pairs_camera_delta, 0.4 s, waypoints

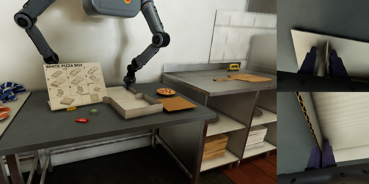R -94 -34 1508, -21 77 60, -88 12 -47, 7. L -564 37 1200, 21 98 -3, 83 -16 54, 32. Base. Camera 461, 2 -95 -31

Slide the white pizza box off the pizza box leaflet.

R: position x=+3 y=+10 z=+1 rotation rx=-0.2 ry=+0.5 rz=-0.7 grip=-6 | L: position x=+2 y=+2 z=-4 rotation rx=-0.1 ry=+0.0 rz=+0.0 | base forward=+0 left=+0 turn_left=+0.0
